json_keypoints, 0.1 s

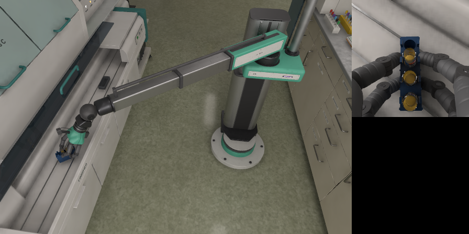R 820 -965 41, 39 -50 -78, -79 -61 0, 17, tips 18 -16 146, 18 17 146, -18 17 146, -18 -16 146. Camera 1388 -372 990, -67 -9 -74, -14 99 0
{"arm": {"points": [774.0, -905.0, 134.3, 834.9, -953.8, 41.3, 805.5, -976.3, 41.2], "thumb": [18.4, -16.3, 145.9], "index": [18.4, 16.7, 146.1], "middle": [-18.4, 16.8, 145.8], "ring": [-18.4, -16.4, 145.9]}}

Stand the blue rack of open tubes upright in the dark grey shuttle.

{"arm": {"points": [774.2, -905.1, 140.6, 829.2, -958.5, 47.6, 811.7, -972.0, 47.6], "thumb": [18.4, 0.2, 138.4], "index": [18.4, -7.8, 134.4], "middle": [-18.4, -6.8, 134.9], "ring": [-18.4, 7.3, 135.0]}}
